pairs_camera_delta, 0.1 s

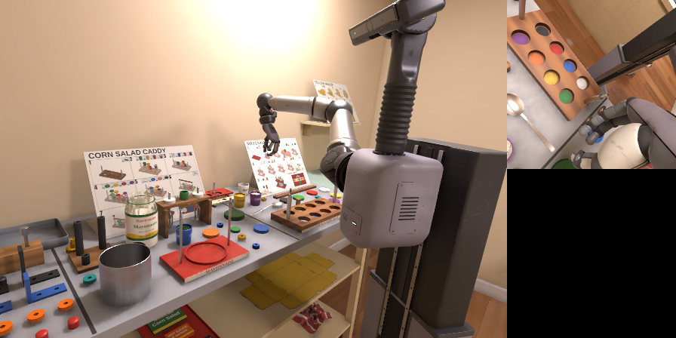R 58 -71 1182, -33 81 47, 63 57 -53, 16, tips 13 25 104, 20 54 105, 5 53 105, -9 34 56. Base. Camera 1317, 6 -97 -23

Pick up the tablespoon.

position x=-1 y=+19 z=+4 grip=+1 thumb thumb_x=+0 thumb_y=+0 thumb_z=+0 middle middle_x=+0 middle_y=+1 middle_z=+1 ring ring_x=+0 ring_y=+0 ring_z=-1 | base forward=+0 left=+0 turn_left=+0.0
